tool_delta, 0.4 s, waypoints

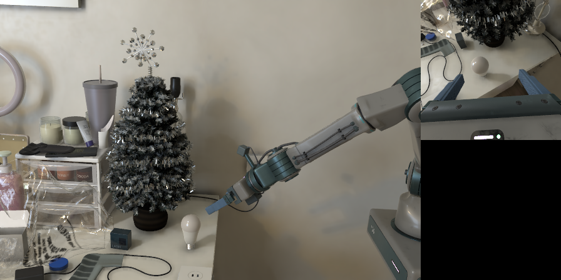R 49 513 1102, -66 65 37, 49 0 87, 110. Camera 668, 1 29 96, 100 -4 0

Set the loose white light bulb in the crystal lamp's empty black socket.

R492481492506504495500
